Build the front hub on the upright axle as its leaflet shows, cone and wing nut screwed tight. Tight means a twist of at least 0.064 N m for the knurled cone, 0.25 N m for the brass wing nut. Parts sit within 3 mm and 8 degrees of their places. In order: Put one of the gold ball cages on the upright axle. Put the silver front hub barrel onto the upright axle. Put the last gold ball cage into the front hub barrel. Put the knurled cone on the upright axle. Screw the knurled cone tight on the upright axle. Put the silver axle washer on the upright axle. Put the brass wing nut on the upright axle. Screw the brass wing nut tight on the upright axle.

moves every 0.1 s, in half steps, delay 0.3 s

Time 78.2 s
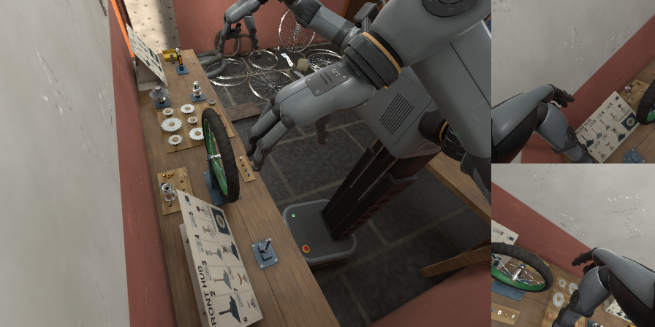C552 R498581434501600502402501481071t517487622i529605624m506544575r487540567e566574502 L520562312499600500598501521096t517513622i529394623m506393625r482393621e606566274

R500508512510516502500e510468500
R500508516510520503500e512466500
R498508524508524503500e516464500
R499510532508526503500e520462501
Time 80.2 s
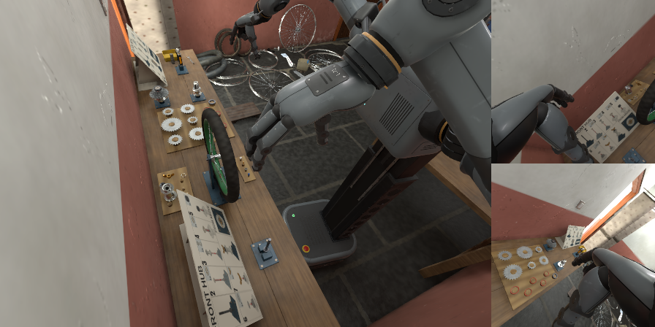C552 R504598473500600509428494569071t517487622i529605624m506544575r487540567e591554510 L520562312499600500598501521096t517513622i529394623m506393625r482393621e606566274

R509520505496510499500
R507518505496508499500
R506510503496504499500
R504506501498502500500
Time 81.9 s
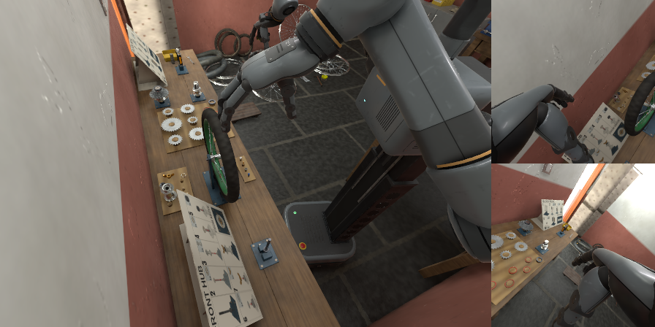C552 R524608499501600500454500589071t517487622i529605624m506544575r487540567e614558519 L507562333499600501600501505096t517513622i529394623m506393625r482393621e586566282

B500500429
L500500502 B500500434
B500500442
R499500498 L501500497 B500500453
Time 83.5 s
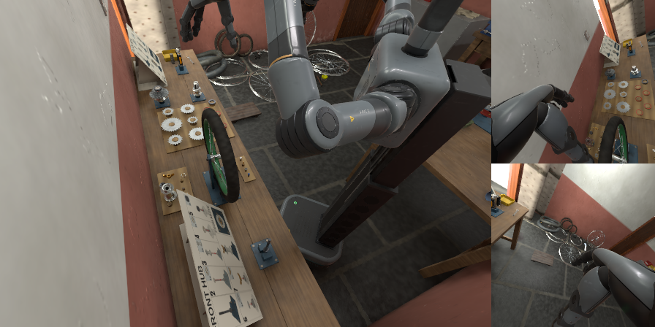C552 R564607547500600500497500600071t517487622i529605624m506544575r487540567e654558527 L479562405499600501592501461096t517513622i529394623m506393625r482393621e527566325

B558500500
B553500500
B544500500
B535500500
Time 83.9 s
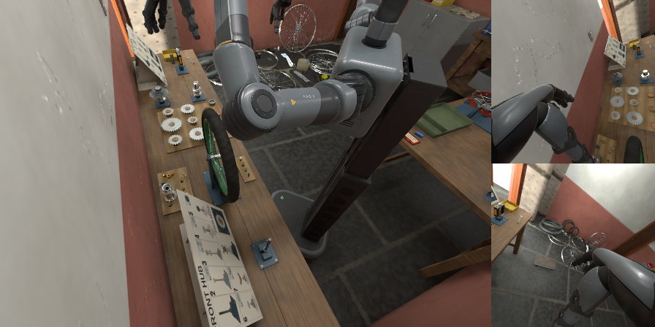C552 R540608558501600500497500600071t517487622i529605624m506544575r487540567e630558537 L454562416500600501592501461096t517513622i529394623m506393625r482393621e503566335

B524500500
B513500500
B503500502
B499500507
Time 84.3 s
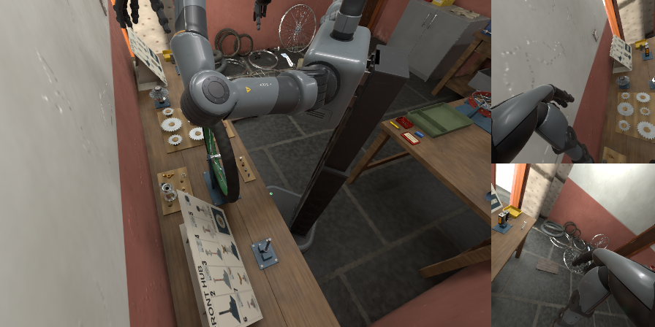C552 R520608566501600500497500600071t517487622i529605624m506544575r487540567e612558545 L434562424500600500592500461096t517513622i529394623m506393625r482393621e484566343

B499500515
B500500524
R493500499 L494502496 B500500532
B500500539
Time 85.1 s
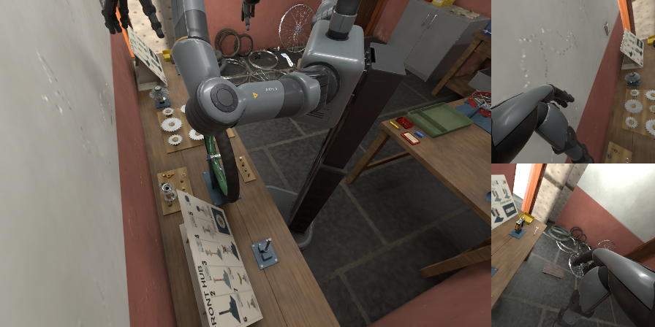C552 R505608560501600500487500599071t517487622i529605624m506544575r487540567e597558548 L433562410500600500595501470096t517513622i529394623m506393625r482393621e490566335

B500500566
R498500498 B500500571
B500500575
B500500578
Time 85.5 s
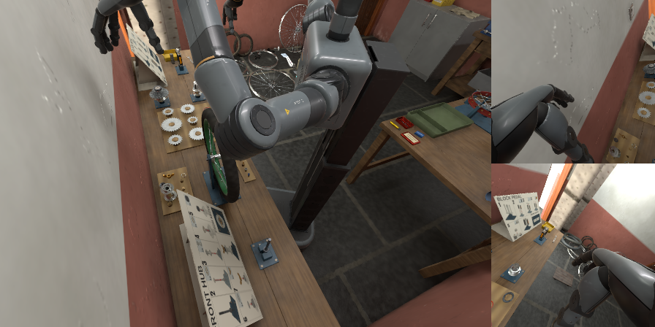C552 R483608544501600500471500596071t517487622i529605624m506544575r487540567e575558548 L438562384499600500599501487096t517513622i529394623m506393625r482393621e506566320

R502498498 L504498498 B500500580
B500500583
B500500584
B500500584
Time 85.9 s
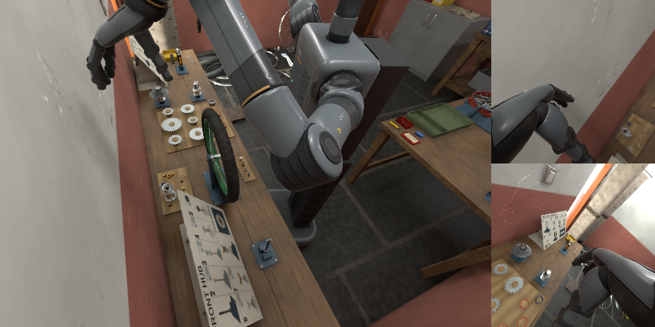C552 R458608519501600500450500587071t517487622i529605624m506544575r487540567e548558543 L449562353499600500600501509096t517513622i529394623m506393625r482393621e531566305

B500500582
L502500501 B500500583
B500500580
B500500577
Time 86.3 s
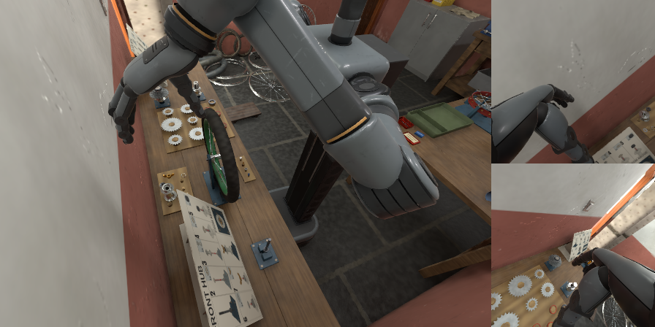C552 R438608484501600500430500571071t517487622i529605624m506544575r487540567e519557530 L471562321499600500594501534096t517513622i529394623m506393625r482393621e562566296

B500500573
B500500570
B500500565
B500500560
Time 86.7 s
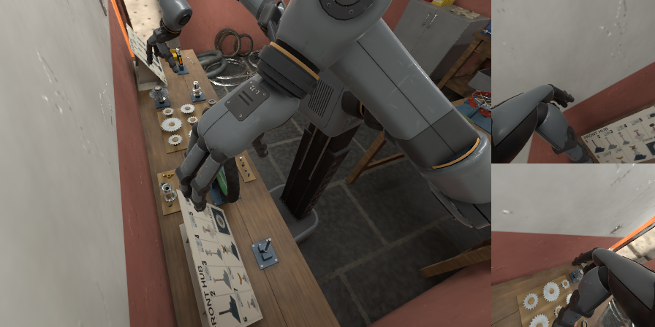C552 R428608447500600501415500552071t517487622i529605624m506544575r487540567e495557511 L500562297499600500583501556096t517513622i529394623m506393625r482393621e594566294

L499500502 B500500555
R500500503 B500500550
B500500543
B500500535
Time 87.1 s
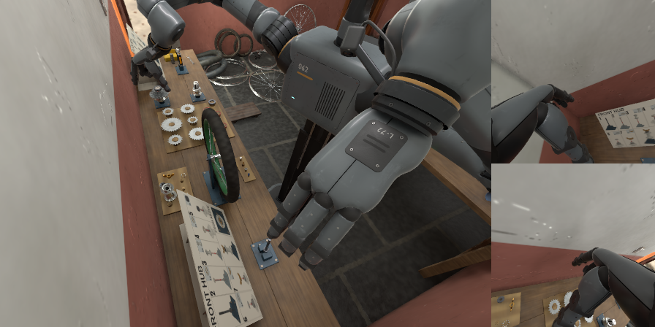C552 R426608415500600501406500534071t517487622i529605624m506544575r487540567e479557491 L527562283499600500570501571096t517513622i529394623m506393625r482393621e619566299

L497498503 B500500527
R498500504 B500500521
B500500514
R500500503
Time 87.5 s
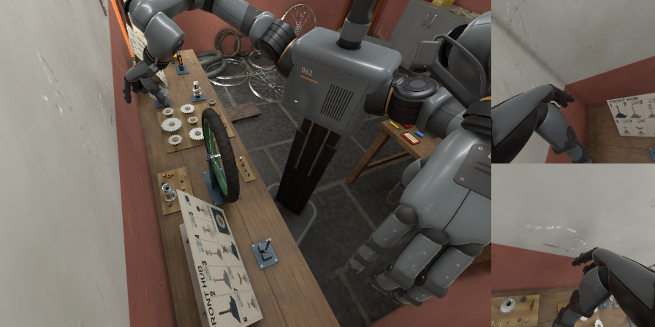C552 R429608394500600501402500521071t517487622i529605624m506544575r487540567e470558477 L546562276499600500560501580096t517513622i529394623m506393625r482393621e636566305

L498500501
hold
hold
hold
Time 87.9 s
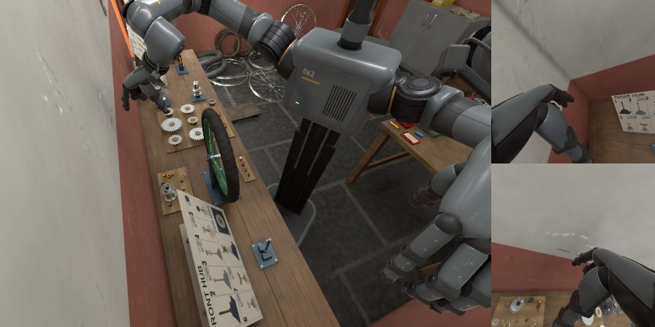C552 R430608387500600501401500517071t517487622i529605624m506544575r487540567e468558472 L553562275499600500556501583096t517513622i529394623m506393625r482393621e641566307

hold
E499500
E486504
E460511
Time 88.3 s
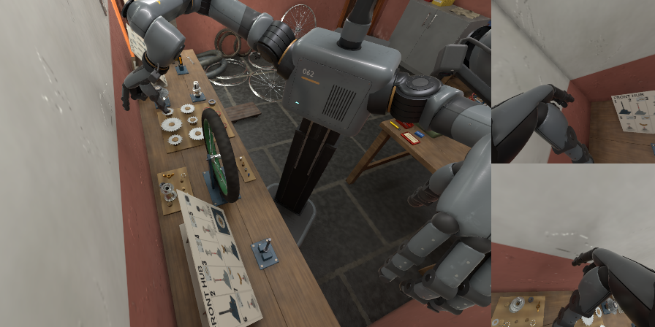C552 R430608388500600501401500517071t517487622i529605624m506544575r487540567e468558472 L552562275499600500556501583096t517513622i529394623m506393625r482393621e641566307

E431518
E416522
E422521
E448514
hold
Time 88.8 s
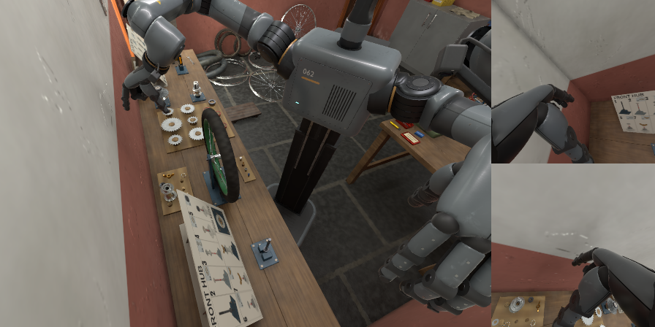C552 R430608388500600501401500517071t517487622i529605624m506544575r487540567e468558472 L552562275499600500556501583096t517513622i529394623m506393625r482393621e640566307

hold
hold
hold
hold
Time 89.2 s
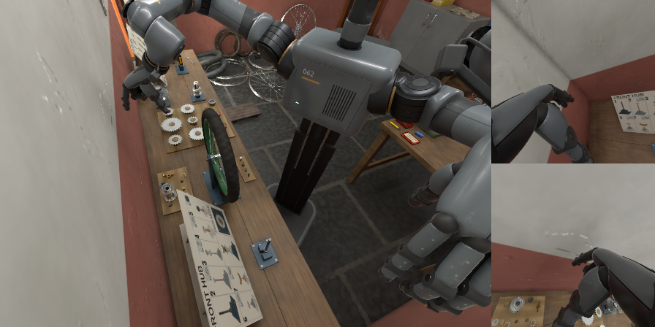C552 R430608388500600501401500517071t517487622i529605624m506544575r487540567e468558472 L552562275499600500556501583096t517513622i529394623m506393625r482393621e640566307

hold
R502526505500508500500t500503501i499492502
R504554509499516502500t500508502i499487502
R506576514497522501500t500512501i499485498
R507592517498526499500t500511501i499489495e489498483
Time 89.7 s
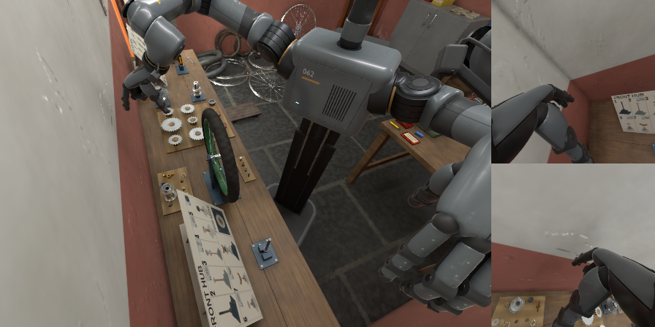C552 R430608388500600500402500518071t517487622i529605624m506544575r487540567e468558472 L552562275499600500556501583096t517513622i529394623m506393625r482393621e640566307

R507602520500530500500t500510497i499490489e484496471
R509608521500534500500t500511491i499489487e479498459
R508604518500532500500t500512485i499490490e477502454
R507606520500534500500t500511487i499491495
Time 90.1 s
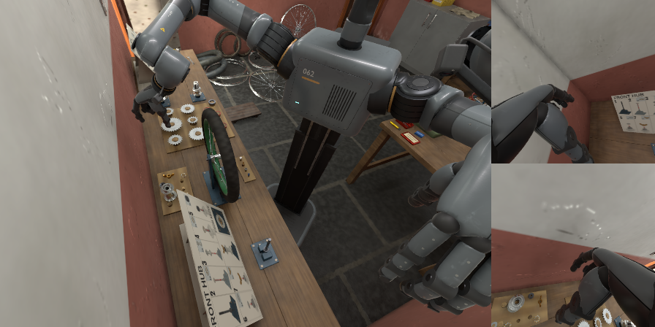C552 R431626391500600500406500534048t517500624i527586621m506544575r487540567e467558470 L552562275499600500556501583096t517513622i529394623m506393625r482393621e640566307

R509606521500534500500t500510492i500498498
R508604523500534500500t500505499i500499500
R508602523498534499500t500503499i499494498m500500499r500500499e477528447
R508604523498534499500i500498500m500499500e477540445
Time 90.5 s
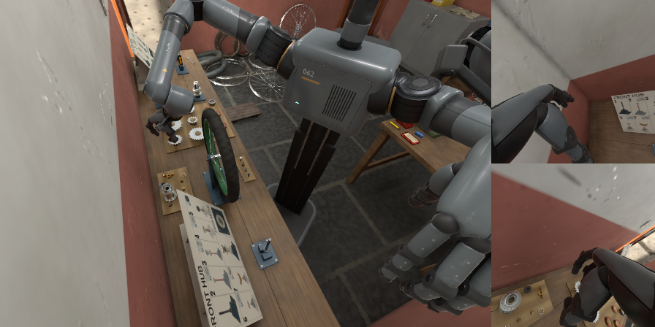C552 R433650396500600500418500558026t517516609i526573609m506544575r487540567e462558460 L552562275499600500556501583096t517513622i529394623m506393625r482393621e640566307

R509602521500534500500t500502499i500498500m500500499
R509602521500534500500t501509498i500493498m500500497r500500498
R507604520500532500500t500501500i500499500m500501500r500500501
R507602517498528499500i500503501m500500501r500500501
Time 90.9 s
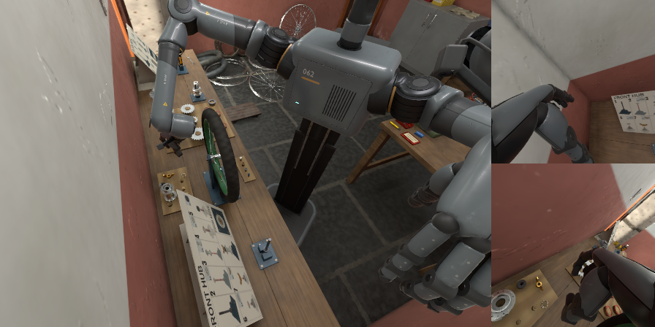C552 R435673401500600500436500577020t517520607i526570608m506544575r487540566e457564447 L552562275499600500556501583096t517513622i529394623m506393625r482393621e640566307

R505596512498520499500m500500502
R502590508500512500500
R503568504
R502548501
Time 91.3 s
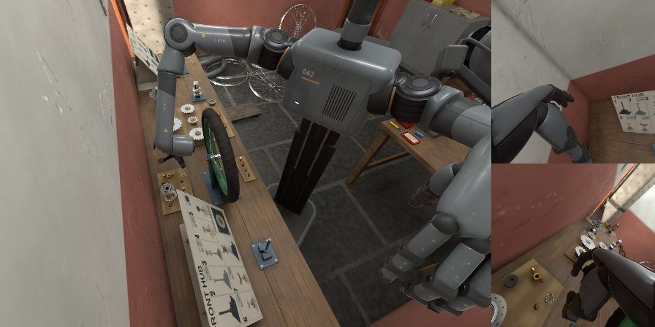C552 R437696405500600500456500590018t517523607i526569609m506544574r487540567e454576435 L552562275499600500556501583096t517513622i529394623m506393625r482393621e640566307

R500524500
hold
R500500500
hold
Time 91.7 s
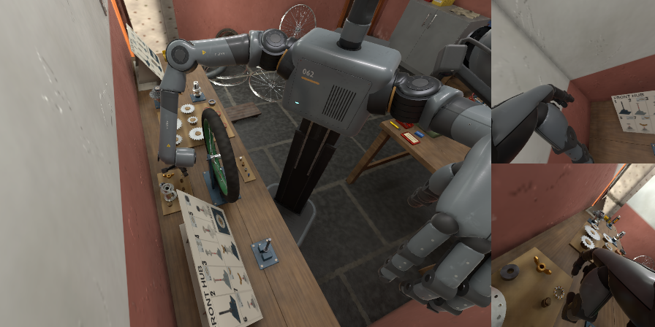C552 R437710405500600501459499591019t517522607i526571609m506544575r487540567e454588428 L552562275499600500556501583096t517513622i529394623m506393625r482393621e640566307

hold
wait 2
R501518498
R501536498
R501540498
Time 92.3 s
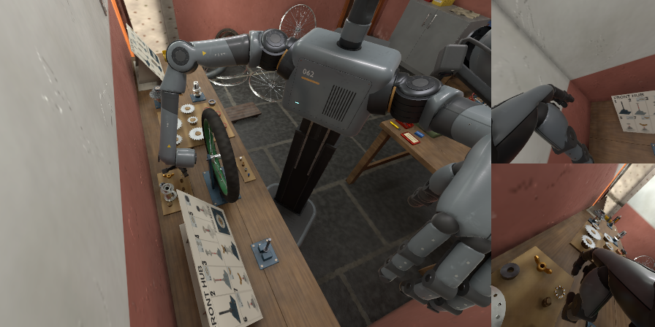C552 R437710405500600500458500591019t517522607i526571609m506544575r487540567e454588428 L552562275499600500556501583096t517513622i529394623m506393625r482393621e640566307

R501536498
R500528500
R499518502
R501512503
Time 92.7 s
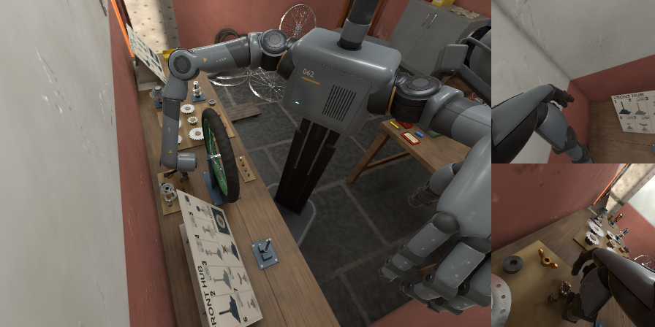C552 R437717405500600500458500591019t517522607i526571609m506544575r487540567e455593425 L552562275499600500556501583096t517513622i529394623m506393625r482393621e640566307

R502506501
hold
Rt500502500i500498500
Rt500505500i500495500
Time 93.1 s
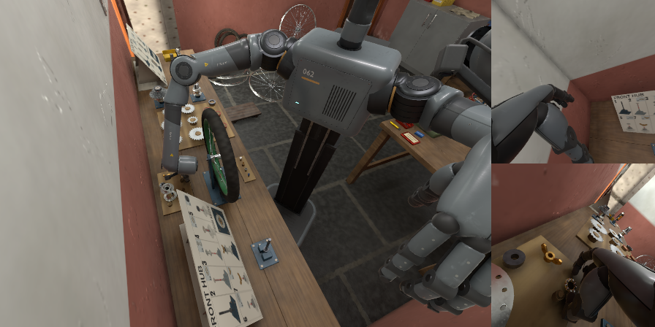C552 R438721405500600500458500591019t517522607i526570609m506544575r487540567e456597424 L552562275499600500556501583096t517513622i529394623m506393625r482393621e640566307

hold
R500502500i500496500
Ri500496500
Rt500502500i500496500
Rt500500501i500500501
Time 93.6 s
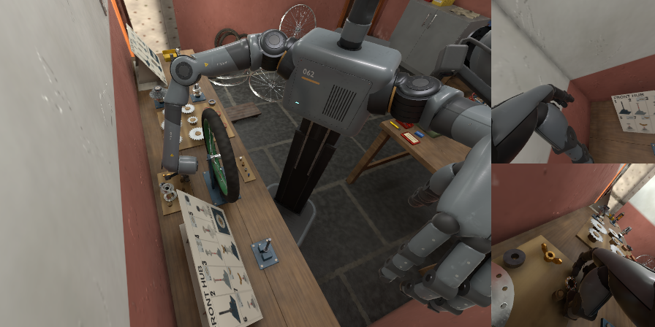C552 R438721405500600500458500591014t517525607i526567608m506544575r487540567e456597424 L552562275499600500556501583096t517513622i529394623m506393625r482393621e640566307

Rt500501500i500499500m500500499
Rt501503499i500497499m500500497r500500497
Rt501504498i500495497
Ri500495498m500500497r500500497
R500502500t500505499i499494498m500500497r500500497
Rm500500497r500500497
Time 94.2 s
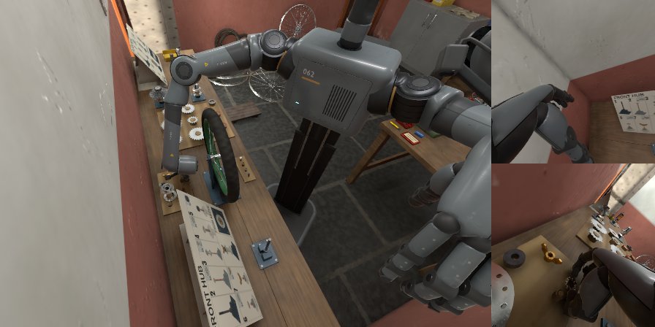C552 R438721405500600500458500591011t517527607i526565609m506544573r487540565e456597424 L552562275499600500556501583096t517513622i529394623m506393625r482393621e640566307

Rm500500497r500500497
Rm500500497r500500497
Rm500500497
R500496500m500500497r500501498
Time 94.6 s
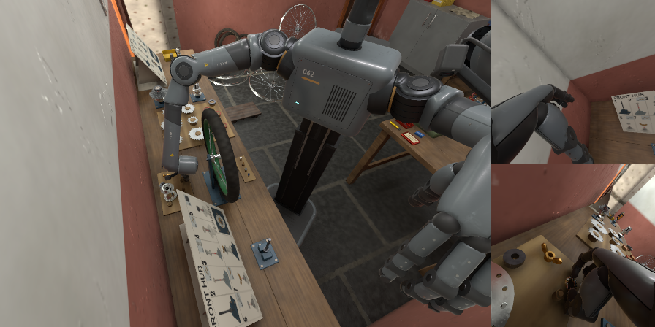C552 R438721405500600500458500591010t517527607i526564608m506544569r487540561e456597424 L552562275499600500556501583096t517513622i529394623m506393625r482393621e640566307

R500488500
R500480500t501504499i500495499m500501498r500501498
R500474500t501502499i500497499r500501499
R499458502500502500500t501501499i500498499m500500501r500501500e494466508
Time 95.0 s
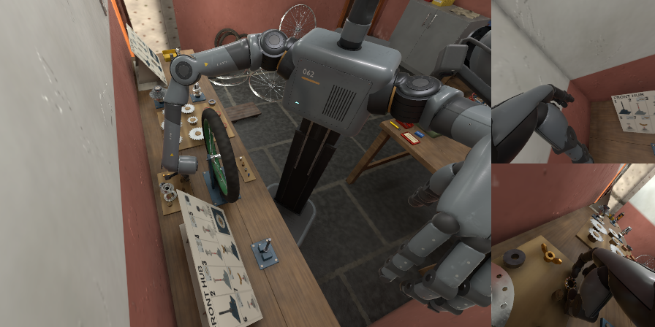C552 R438721405500600500458500591010t517528607i526564608m506544565r487541558e456597424 L552562275499600500556501583096t517513622i529394623m506393625r482393621e640567307

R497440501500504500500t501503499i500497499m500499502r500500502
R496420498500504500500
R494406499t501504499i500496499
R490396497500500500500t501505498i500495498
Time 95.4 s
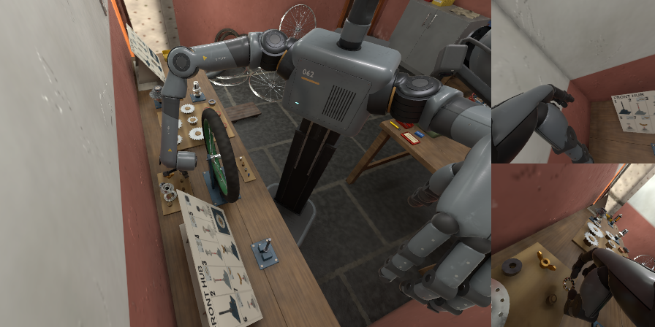C552 R437713405500600500459500591010t517527608i525563609m506545565r487542557e455592426 L552562275499600500556501583096t517513622i529394623m506393625r482393621e640567307

R488396493500498500500m500501499r500501499
R485394490500496500500t501506498i499494498m500501498r500501498
R483394489499494497500t501507497
R483394484499492497500e513450539
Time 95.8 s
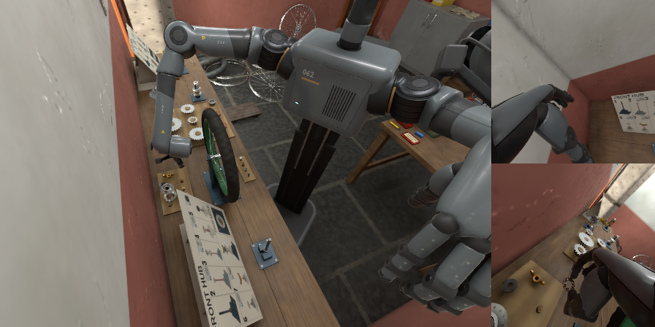C552 R435692404499600500460500592010t517527608i525563609m506544566r487542559e454578434 L552562275499600500556501583096t517513622i529394623m506393625r482393621e640567307

R489396478500490500500i500494497m500500499
R504402468500486500500
R520410454501478498500
R534418441503472499500
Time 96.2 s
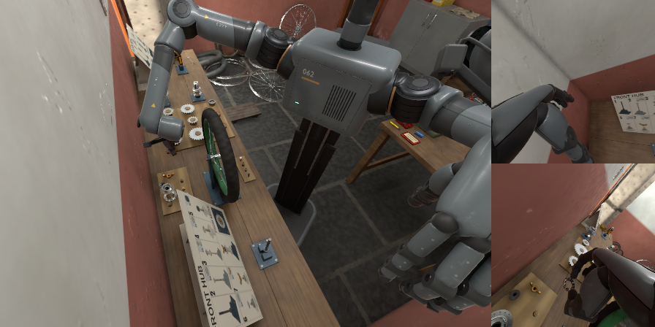C552 R432668401500600498455502589010t517528608i525563610m506545564r486543557e456566445 L552562275499600500556501583096t517513622i529394623m506393625r482393621e640567307

R548430432504468502500
R558446427504466502500
R562454422503466499500
R566464424503466499500e503478440
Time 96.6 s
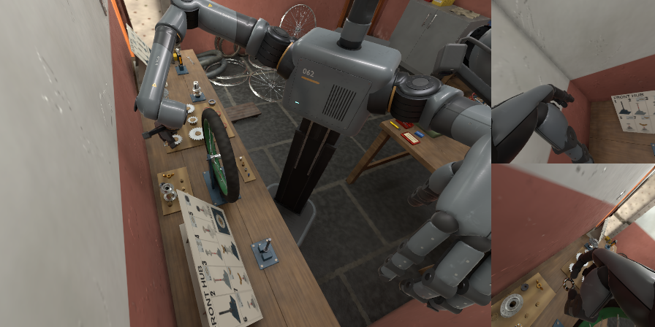C552 R437649390501600499440501580010t516528608i525563610m506545563r486543557e458559448 L552562275499600500556501583096t517513622i529394623m506393625r482393621e640566307

R569470422503464499500
R570476424504464500500
R570480424503466499500
R572486425503466499500
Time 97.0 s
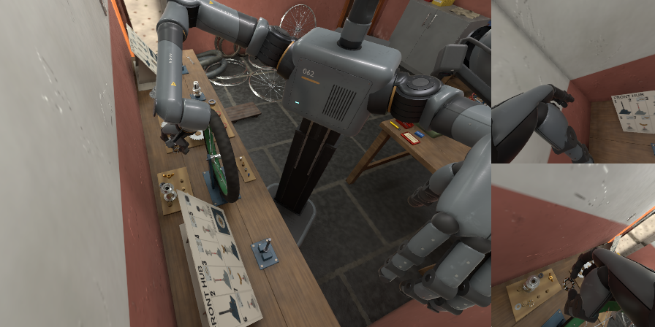C552 R451640374500600501421499561010t516528608i525563610m506545563r486543557e458555438 L552562275499600500556501583096t517513622i529394623m506393625r482393621e641566307

R573492428503464499500
R574498431501462498500e523490433
R573502432499464497500
R574508435499464497500
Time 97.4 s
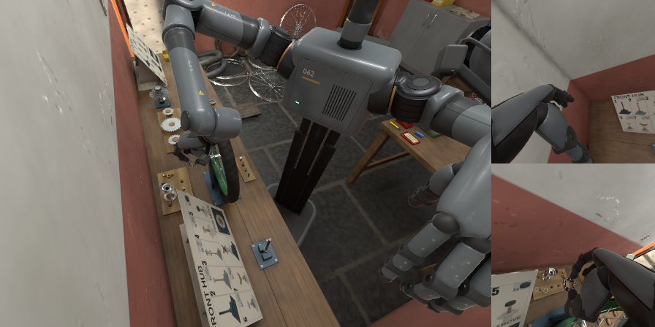C552 R467636357500600505408498538010t516528608i525563610m506545563r486543557e461552422 L552562275499600500556501583096t517513622i529394623m506393625r482393621e641566307

R576518439499462497500
R576528443499462497500
R574534447499464497500
R571544452497464496500
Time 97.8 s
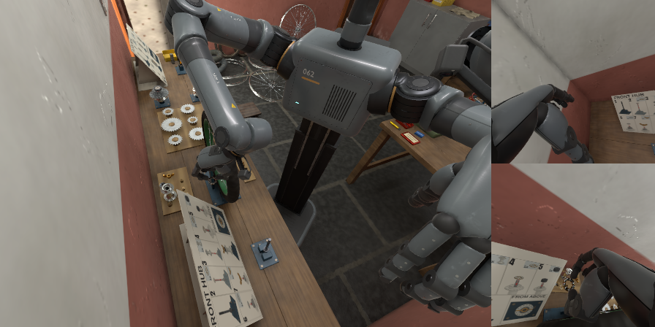C552 R484637342500600505401499511010t516528608i525563610m506545563r486543557e466552407 L552562275499600500556501583096t517513622i529394623m506393625r482393621e640566307

R573554457496464495500
R573562462495464497500t502506498i499493496
R572568464495466497500
R572572464495466497500
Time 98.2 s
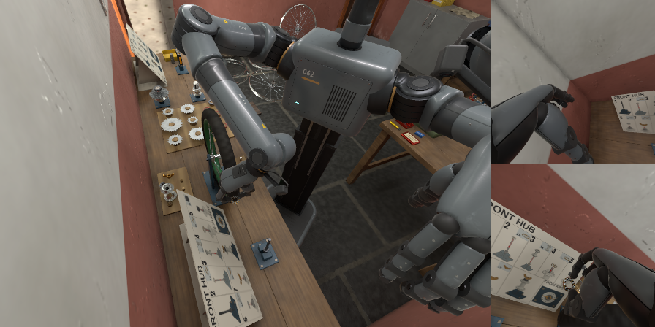C552 R501646331501600505402501483010t516528608i525563610m506545563r486543557e472556394 L552562275499600500556501583096t517513622i529394623m506393625r482393621e640566307

R569572464495468497500
R563568468496474498500
R555564470496480500500
R537556477496492503500
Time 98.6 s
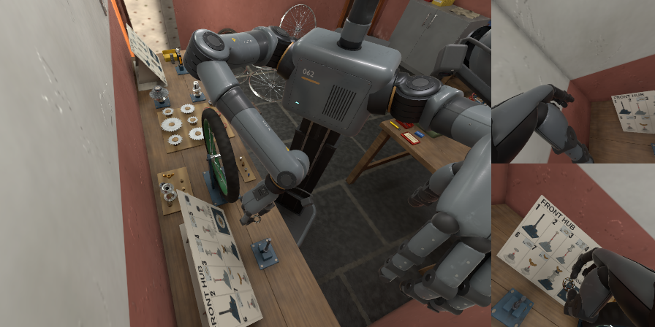C552 R517661323501600503410502458010t517527608i525563609m506545563r486543557e480564382 L552562275499600500556501583096t517513622i529394623m506393625r482393621e640566307

R519544485496502503500
R508524493497504501500
hold
R497500501
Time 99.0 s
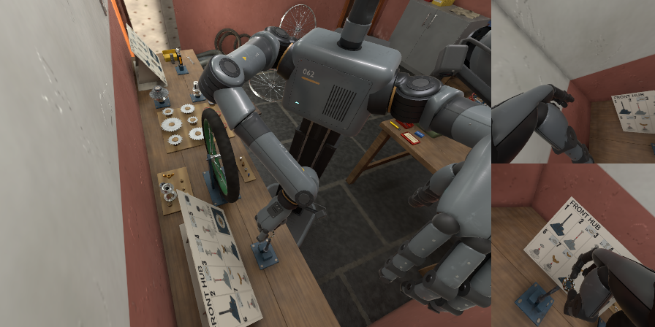C552 R527674317500600501415501448010t517527608i525563609m506545563r486543557e489574373 L552562275499600500556501583096t517513622i529394623m506393625r482393621e640566307

hold
hold
hold
hold
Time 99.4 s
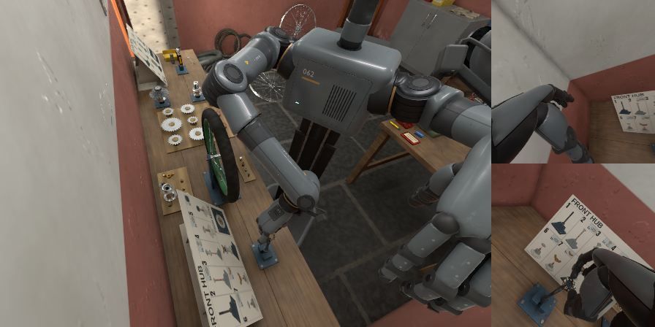C552 R528676317500600500414500449010t517527608i525563609m506545563r486543557e491576372 L552562275499600500556501583096t517513622i529394623m506393625r482393621e640566307

R498510499
R496520498
R496524498
R496520498
R498514499
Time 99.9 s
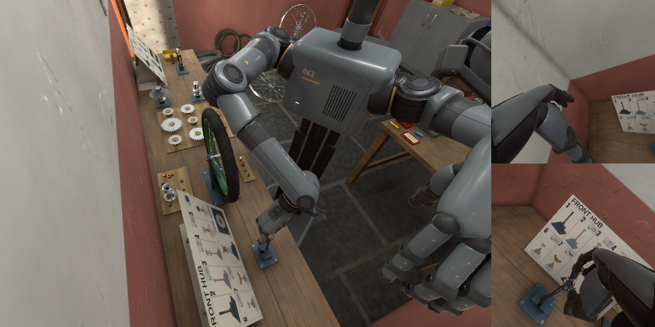C552 R528677316500600500414500449010t517527608i525563609m506545563r486543557e491577372 L552562275499600500556501583096t517513622i529394623m506393625r482393621e640566307

R500510500
R497508501
R495506502
R497508501
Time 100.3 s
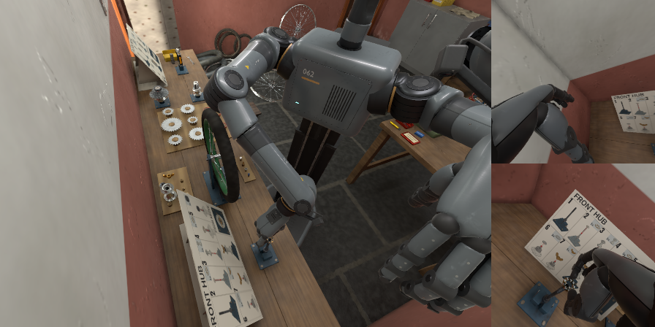C552 R527681316500600500414500449010t517527608i525563609m506545563r486543557e491580371 L552562275499600500556501583096t517513622i529394623m506393625r482393621e640566307

R500508500
R500506500
hold
hold
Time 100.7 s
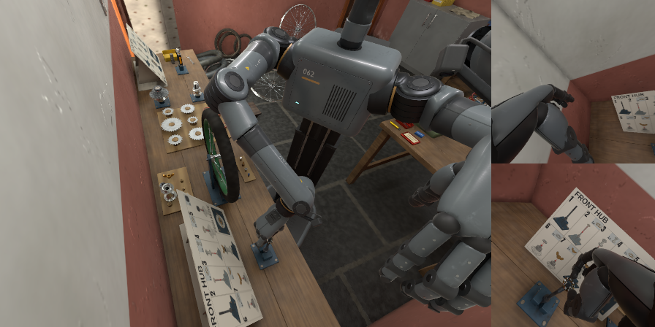C552 R527683316500600500414500449010t517527608i525563609m506545563r486543557e492581371 L552562275499600500556501583096t517513622i529394623m506393625r482393621e640566307

hold
R500506500
R500514500498500499500
R499528502489500494500
R496538503481500490500
